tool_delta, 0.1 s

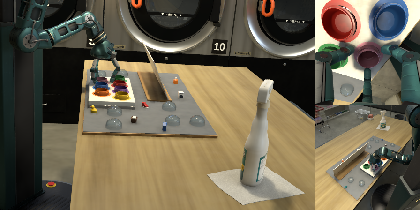R -190 505 1847, 0 100 -1, -100 0 -5, 65, tips 0 -40 153, 36 21 152, -36 21 152. Base. Camera 560, 2 31 95, 100 -8 0

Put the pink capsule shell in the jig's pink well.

R499500497500500500504t500499500i500500500m495502500 B500500500
